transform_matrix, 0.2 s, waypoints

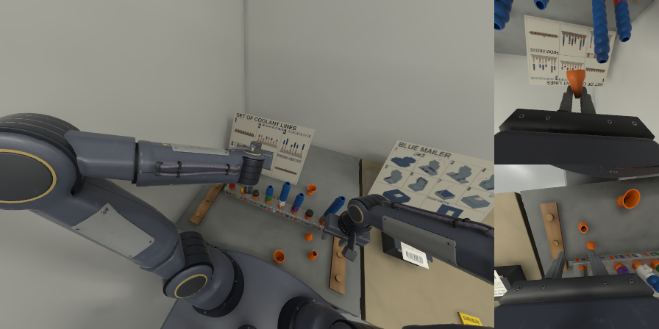R 321 -164 152, 0 0 -100, 0 100 0, 45. L 445 170 328, 80 18 -57, -17 98 7, 13. Base. Camera 43 32 742, 60 26 -75, 40 -92 0
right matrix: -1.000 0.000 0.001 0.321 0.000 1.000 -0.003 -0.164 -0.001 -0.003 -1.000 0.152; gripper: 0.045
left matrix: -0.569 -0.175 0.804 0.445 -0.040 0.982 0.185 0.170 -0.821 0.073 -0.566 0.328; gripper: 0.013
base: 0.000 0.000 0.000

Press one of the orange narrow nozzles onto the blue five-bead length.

right matrix: -1.000 -0.002 0.002 0.322 -0.002 1.000 -0.004 -0.164 -0.002 -0.004 -1.000 0.152
left matrix: -0.488 -0.235 0.841 0.445 -0.032 0.967 0.252 0.135 -0.872 0.095 -0.479 0.318; gripper: 0.000
base: 0.001 0.000 0.001
